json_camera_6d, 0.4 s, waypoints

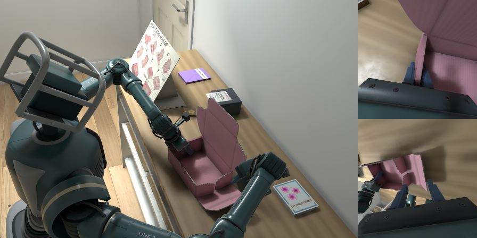R 191 221 1097, -24 46 85, 42 84 -34, 50. L 39 123 1406, 48 49 72, 46 56 -69, 15. Base. Camera 989, 4 -78 -62
{"right": {"position": [0.191, 0.221, 1.097], "rotation": [0.877, -0.274, 0.394, 0.416, 0.843, -0.341], "gripper": 0.050}, "left": {"position": [0.039, 0.123, 1.406], "rotation": [0.746, -0.664, -0.046, 0.458, 0.563, -0.688], "gripper": 0.015}, "base": [0.000, 0.000, 0.000]}

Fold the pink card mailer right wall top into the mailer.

{"right": {"position": [0.220, 0.271, 1.102], "rotation": [0.918, -0.294, 0.268, 0.315, 0.948, -0.041], "gripper": 0.016}, "left": {"position": [0.040, 0.128, 1.411], "rotation": [0.739, -0.671, -0.055, 0.461, 0.563, -0.686], "gripper": 0.014}, "base": [0.000, 0.000, 0.000]}
